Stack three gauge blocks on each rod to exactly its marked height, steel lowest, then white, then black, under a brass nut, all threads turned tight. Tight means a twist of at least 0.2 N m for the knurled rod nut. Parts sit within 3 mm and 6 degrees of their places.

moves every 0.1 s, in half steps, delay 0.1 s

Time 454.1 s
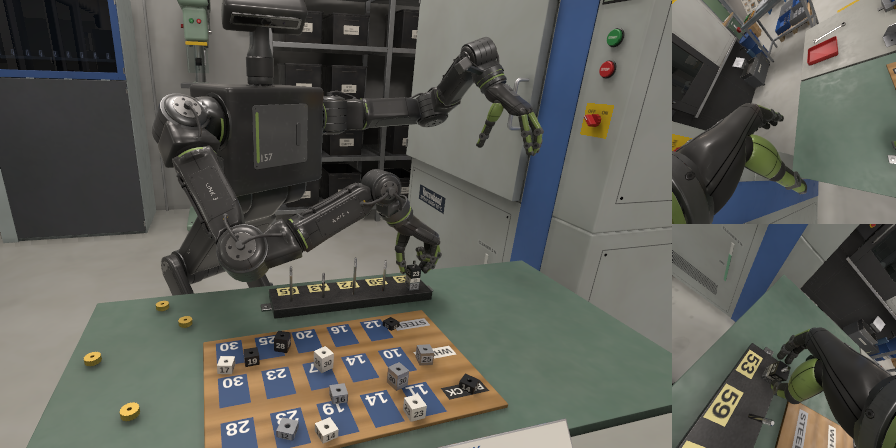C520 R547602463499600500595501531034t515523624i524571625m506572625r490541566l478539559e460579426 L599536488500600500429500570096t515512623i521394624m504394625r487393622l472396602e573522572

R494458490501504498500
R493454479501508498500
R485468457500518500500
R482482438500528500500
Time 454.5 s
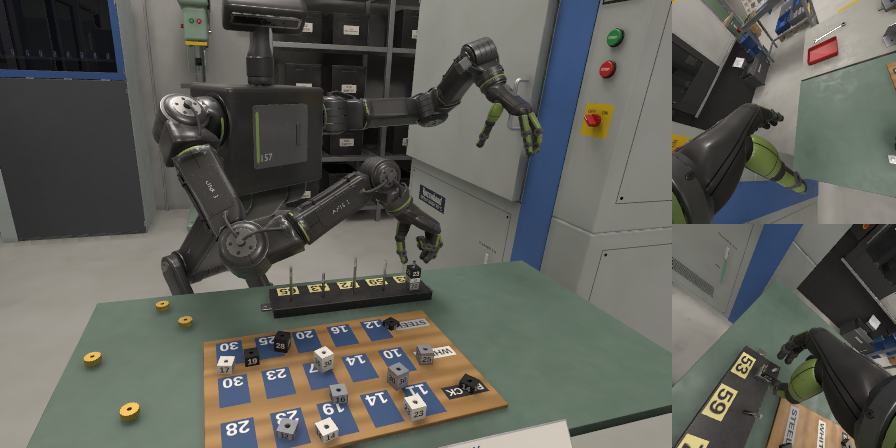C520 R547594461500600500596500528034t515523624i524571625m506572625r490540566l479539560e461576424 L599536488500600500429500570096t515512623i521394624m504394625r487393622l472396602e573522572

R479494430500534500500
R480500428500536500500
R479504430500536500500
R481506430500536500500
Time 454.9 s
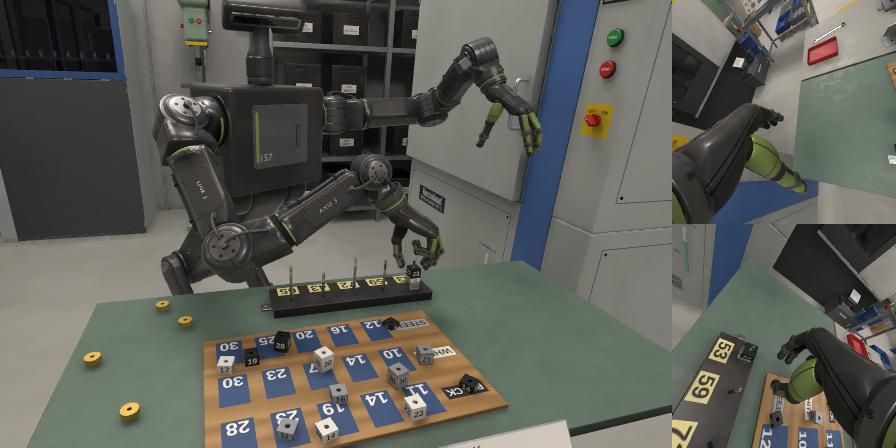C520 R543592446500600500600500505034t515523624i524571625m506572625r490540566l479539560e455577420 L599536488500600500429500570096t515512623i521394624m504394625r487393622l472396602e573522572

R481508430500536500500
R479508430500536500500
R479510430500536500500
R481510430500536500500e478498487
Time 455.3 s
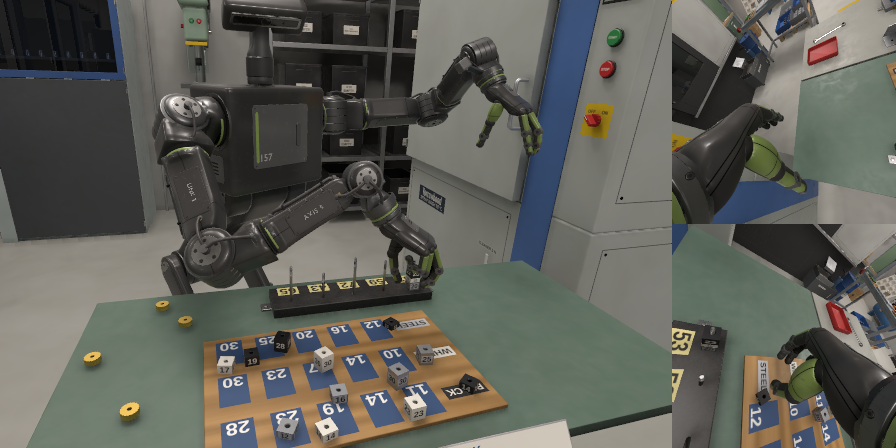C520 R539594431500600501597500477034t515523624i524571625m506572625r490540566l479539560e449578417 L599536488500600500429500570096t515512623i521394624m504394625r487393622l472396602e572522572

R481512430499536502500
R481512430497534501500
R480512432498534499500
R479512430500536500500
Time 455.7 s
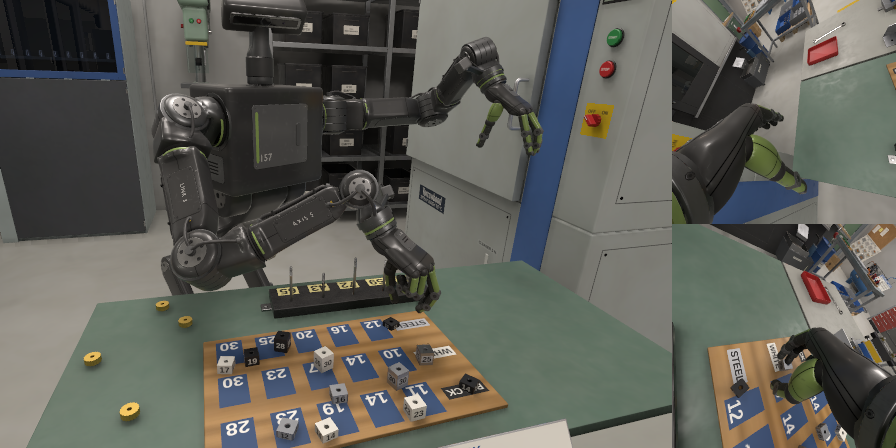C520 R536597415500600500588500452034t515523624i524571625m506572625r490540566l479539560e445578415 L599536488500600500429500570096t515512623i521394624m504394625r487393622l472396602e572523573

R479514430500536500500
R481514430500536500500
R480514432500536500500
R481512435498534499500
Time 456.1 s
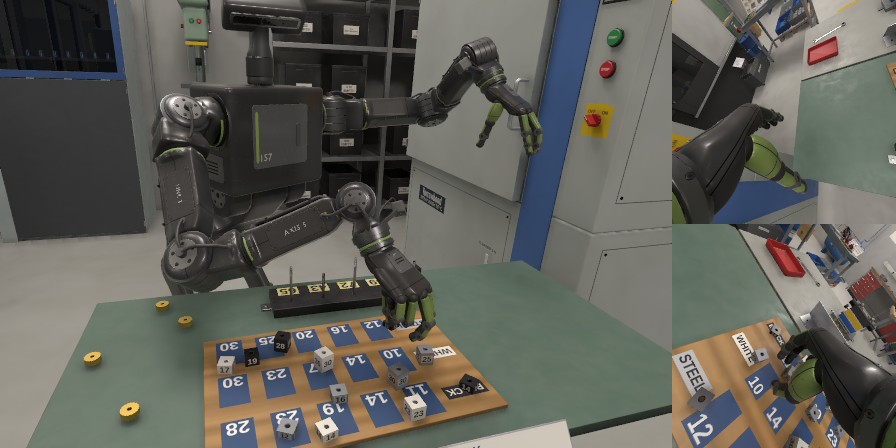C520 R531601398500600501569501428034t515523624i524571625m506572625r490540566l479539560e442578414 L599536488500600500429500570096t515512623i521394624m504394625r487393622l472396602e572523573

R483508447498528499500
R489506463500520500500
R494502481
hold
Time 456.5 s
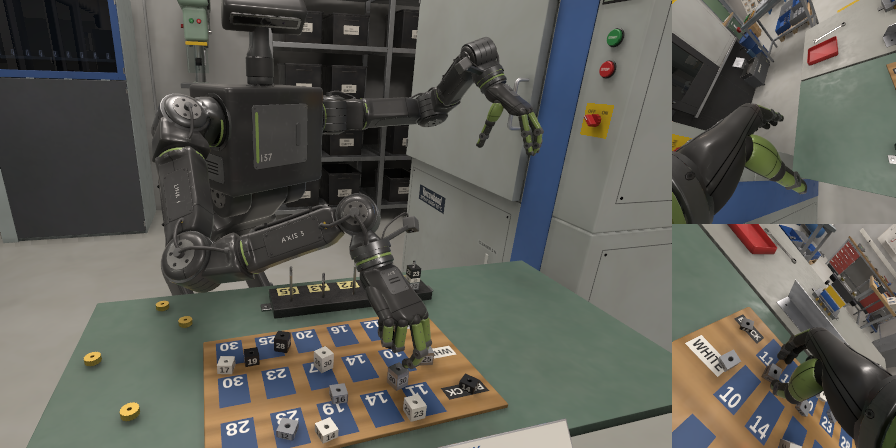C520 R528604387500600500555501416034t515523624i524571625m506572625r490540566l479539560e442578414 L599536488500600500429500570096t515512623i521394624m504394625r487393622l472396602e572523573

hold
hold
R498508499
R500518500
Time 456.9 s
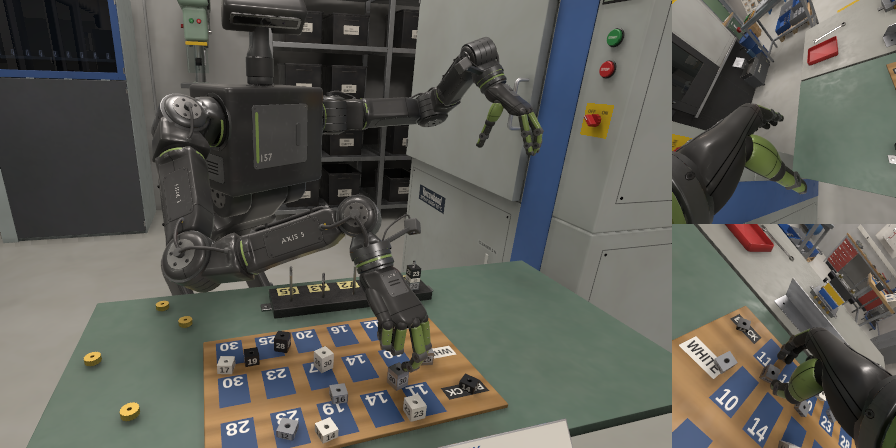C520 R528604387500600500555500416034t515523624i524571625m506572625r490540566l479539560e442578414 L599536488500600500429500570096t515512623i521394624m504394625r487393622l472396602e572523573

R500524500
R500526500t500505500i500495500m500495500
R500524500t500501500i500499500m501500500
R497518501t501507499i500497499m500497499r500500499l500500499
